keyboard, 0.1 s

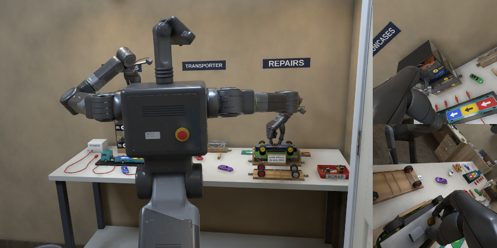R 416 566 1674, 0 100 0, -94 0 -33, 14, tips 15 27 125, 15 67 126, 6 43 74, -10 41 66, -21 39 60. L -258 304 1730, 0 100 0, -5 0 -100, 96, tips 15 12 123, 21 -106 124, 4 -106 125, -13 -107 122, -28 -104 102. Base. Camera 669, -1 26 97, 100 5 0

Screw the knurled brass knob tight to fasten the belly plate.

R> x3 thumb 0 3 0 index 0 -1 0
